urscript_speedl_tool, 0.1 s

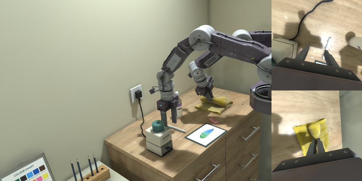R 347 700 1426, 37 85 38, 59 -53 61, 9. L 85 701 1190, 0 100 0, 70 0 72, 64. Camera 762, -5 39 92, 99 12 0

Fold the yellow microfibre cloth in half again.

speedl(in_tool([0.000, 0.000, 0.000, 0.00, 0.00, 0.00]), a=5) # right
rq_move(240) # right
speedl(in_tool([0.000, 0.000, 0.000, 0.00, 0.00, 0.00]), a=5) # left
rq_move(108) # left
